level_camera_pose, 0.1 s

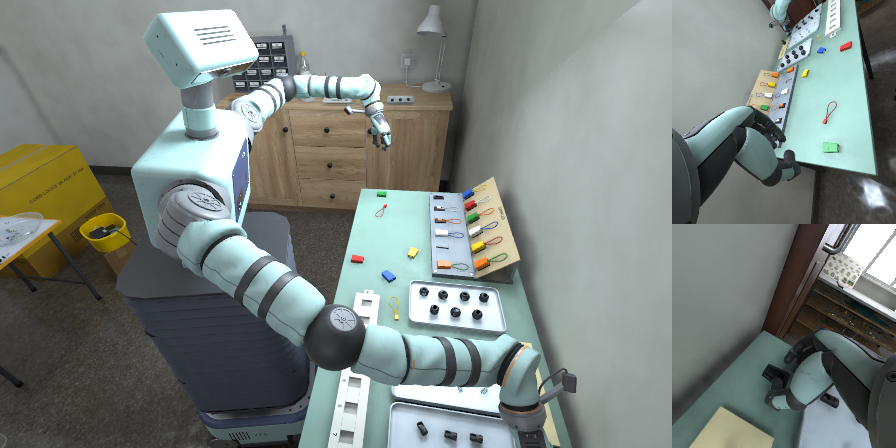R 295 680 171, 34 93 -10, -21 -3 -98, 15, tips 14 20 91, 14 59 91, 5 36 62. L 120 526 1071, 0 100 0, -54 0 84, 7, tips 14 -25 91, 15 -54 92, 5 -36 62. Base. Camera 688, -4 62 79, 100 6 0
R574670293534593490479497402015t500500500i500500500m500500500 L530632518500600500446500584007t500500500i500500500m500500500 B500500500

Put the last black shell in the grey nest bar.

R574671293534593490479497402015t500499500 Lt500500499m500500499
